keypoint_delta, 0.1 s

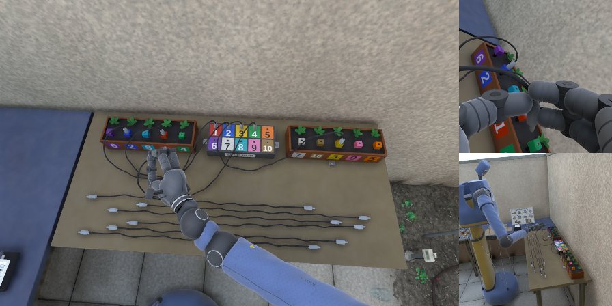R -245 709 302, -57 21 80, 47 -71 52, 0, tips 0 -15 160, 15 2 159, -15 12 161. Base. Camera 927, -1 91 41, 100 1 0

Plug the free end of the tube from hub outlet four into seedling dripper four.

R504512510529477526540485522t500514490i500493495m500487493 B500500500
